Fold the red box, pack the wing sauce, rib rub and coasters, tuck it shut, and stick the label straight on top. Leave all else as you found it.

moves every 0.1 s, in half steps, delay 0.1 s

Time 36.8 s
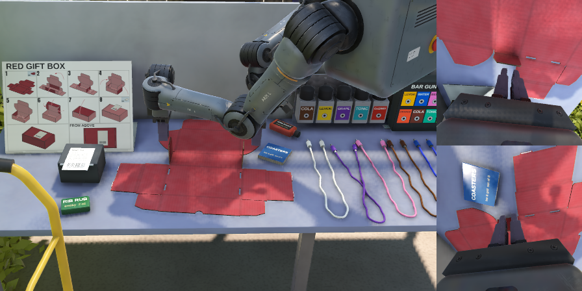C533 R536726595500600500494500400011e581630646 L463726600500600500494500400012e523673547

B485519523
B475530537
B469536545
B469536545
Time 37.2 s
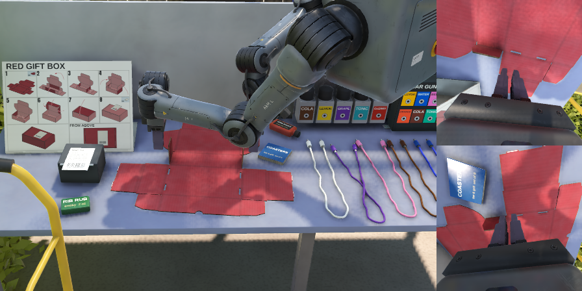C533 R531726577500600500502500400011e570630628 L457726576500600500502500400012e522673523

B474530538
B483520525
B493508510
hold
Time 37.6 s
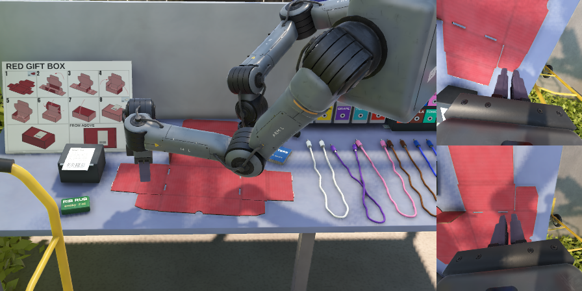C533 R527726553500600500512500401011e562630612 L454726544500600500512500401012e523673504

hold
hold
hold
hold
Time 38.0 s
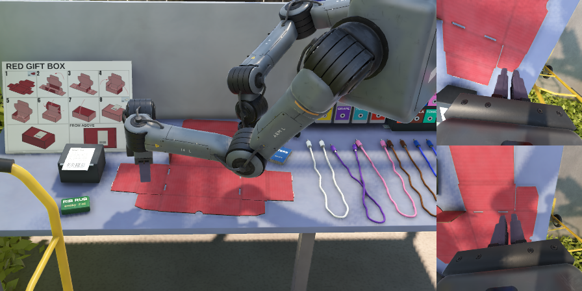C533 R527726555500600500512500401011e562630613 L454726546500600500512500401012e523673505

hold
R530506481500506500500 L477508507500508500500
R560514460500510500500e496504491 L453520511500516500500
R568534455500512500500e495512481 L449538506500518500500
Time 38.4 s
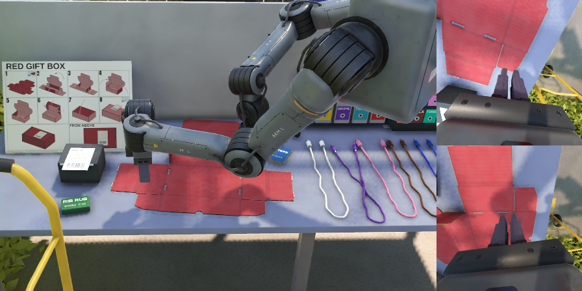C533 R532727552500600500509500400011e562631612 L451728548500600500508500400012e516670502

R562554461500512500500e508540479 L456556506500518500500
R555572468500512500500e521564478 L469570504500518500500
R538576476500512500500 L480570502502518501500
R521550489 L488544500
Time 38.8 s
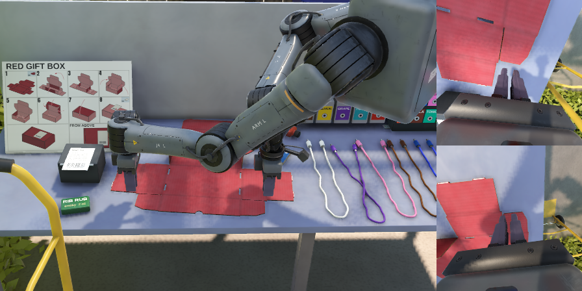C533 R545740544500600500500500400011e565642607 L443741549501600499494499400012e504663497

R507516497500502500500
hold
hold
hold
